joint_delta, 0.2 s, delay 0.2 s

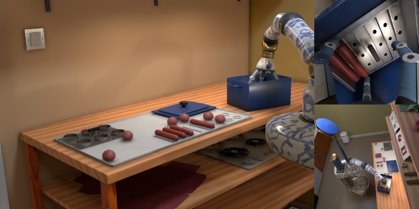R joints 37 62 -10 47 19 76 -58, 550 -371 74, 5 18 -98, 98 17 9, 136, tips 0 -78 146, 63 36 147, -66 40 146. Torso joints 580. Base. Camera -552 1283 505, 72 -64 -25, -67 -74 -4

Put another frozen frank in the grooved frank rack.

R500499500501500499500507t500493500i509505499m494503499 B500500500
